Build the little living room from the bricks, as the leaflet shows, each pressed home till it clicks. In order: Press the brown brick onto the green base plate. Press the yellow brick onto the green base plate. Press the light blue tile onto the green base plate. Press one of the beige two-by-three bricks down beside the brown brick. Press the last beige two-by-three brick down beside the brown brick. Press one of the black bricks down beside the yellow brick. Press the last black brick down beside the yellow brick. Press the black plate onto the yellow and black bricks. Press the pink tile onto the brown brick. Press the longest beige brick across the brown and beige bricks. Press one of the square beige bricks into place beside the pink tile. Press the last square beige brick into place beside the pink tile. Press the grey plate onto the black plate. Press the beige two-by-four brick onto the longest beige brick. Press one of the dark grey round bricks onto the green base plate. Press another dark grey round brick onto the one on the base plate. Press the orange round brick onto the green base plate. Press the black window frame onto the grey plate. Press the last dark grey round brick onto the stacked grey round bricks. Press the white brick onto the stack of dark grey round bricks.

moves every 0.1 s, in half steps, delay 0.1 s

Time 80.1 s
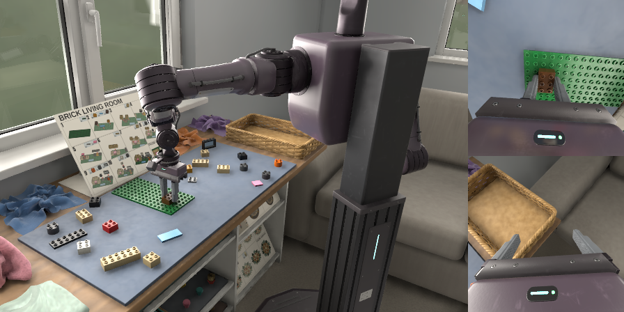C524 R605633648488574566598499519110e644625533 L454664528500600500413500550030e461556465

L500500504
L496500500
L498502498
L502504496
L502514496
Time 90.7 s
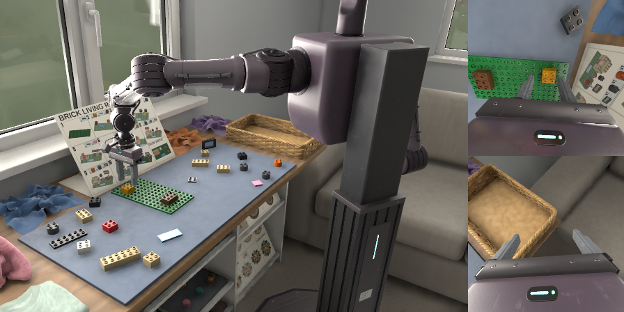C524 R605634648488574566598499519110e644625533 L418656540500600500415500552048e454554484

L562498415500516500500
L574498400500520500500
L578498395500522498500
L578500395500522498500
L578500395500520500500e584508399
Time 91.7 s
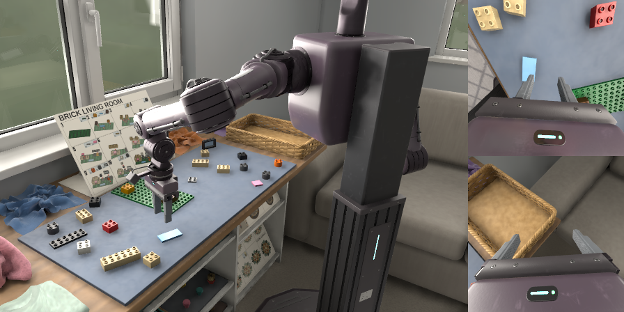C524 R605633648488574566598499519110e643625534 L457658488499600500439499580048e494555434

L527508466e531490487
L514506483500502500500e517496492
hold
hold
hold
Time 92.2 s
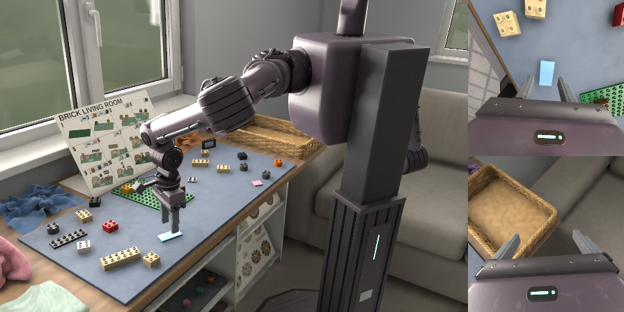C524 R605633648488574566598499519110e644625534 L460660483500600501442499581048e499554431

hold
L502508498498502500500
L500520498
L500526500
L500528500500500500460
L502522498500500500460
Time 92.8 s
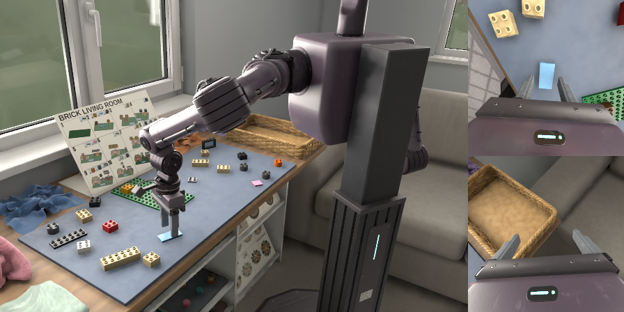C524 R605633648488574566598499519110e644625534 L460664483500600500443500582048e496555433

L502512498500500500460
hold
hold
L502498500500500502461
hold
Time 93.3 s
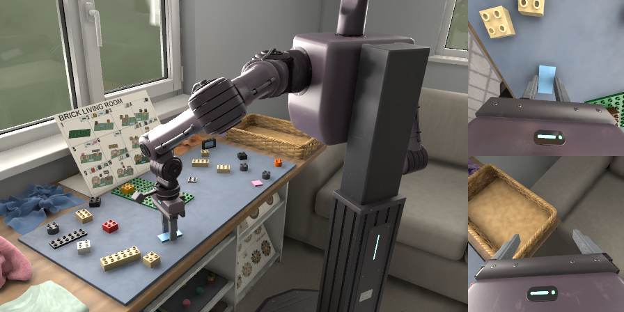C524 R605633648488574566598499519110e644625534 L460667483500600500443500582031e495555433

hold
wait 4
L501492506500502500500
L498484518500508500500e494504501
L492468545500522500500e473502513
L483454575500536500500e449502525
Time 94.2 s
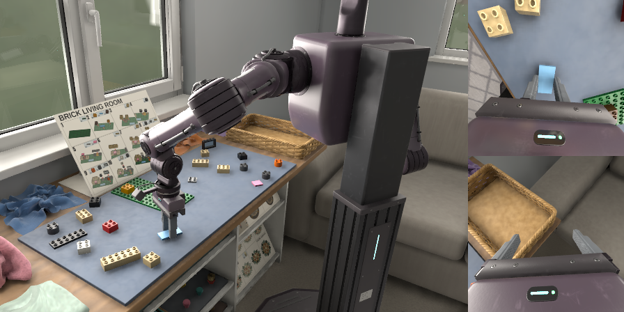C524 R605633648488574566598499519110e644625534 L459665486500600500447500585031e493556435

L477452600500548498500e423504547
L471454620500558498500e405504567
L470468628500562500500e397500591
L472482630500562500500e402498605
L472492628500560500500
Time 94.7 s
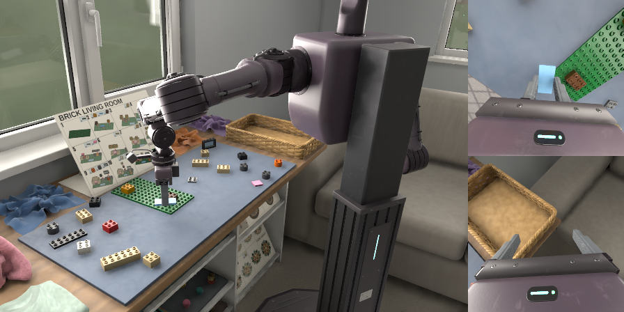C524 R605634648488574566598499519110e644625534 L451654516500600500495500600031e468556455

L470496626502560500500
L475504614502554500500
L481514597502546502500
L485524569502534502500
L490528541502520500500
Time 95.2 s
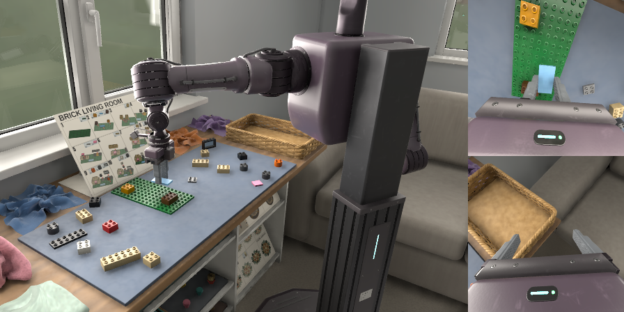C524 R605634648488574566598499519110e644625533 L444656547500600500544500590031e454555483

L496528518502510500500
L502522504
L502512498
L502504498
hold
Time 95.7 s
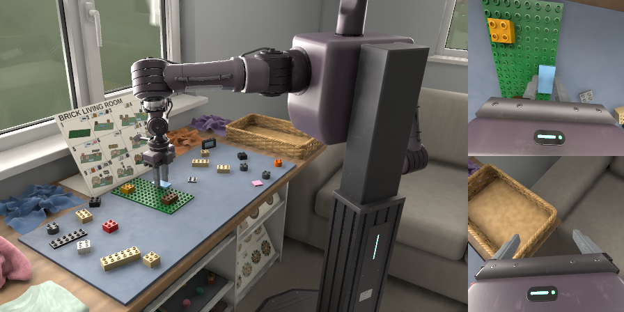C524 R605633648488574566598499519110e644625533 L443662551500600500550499587031e453556487

hold
L502498500
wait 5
L502504500
L502508500500500502500
L502508500
